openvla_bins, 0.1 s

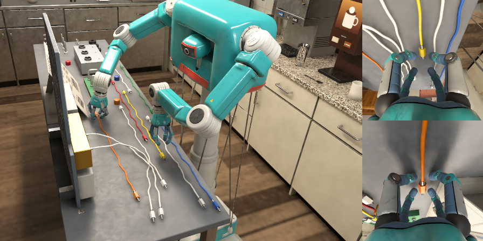R -418 -29 1647, -27 72 63, -89 -44 11, 35, tips 0 -23 122, 25 0 123, 0 25 123, -25 0 123. L -82 85 1396, 2 95 31, 44 -29 85, 37, tips 0 25 123, 25 0 123, 0 -25 123, -25 0 123. Base. Camera 881, 6 -85 -52

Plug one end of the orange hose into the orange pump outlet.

128 128 128 128 128 128 75 128 128 128 128 128 128 128 128 128 128 128 128 128 128 128 128 128 128 75 128 128 128 128 128 128 128 128 128 128 128 128 128 128 128
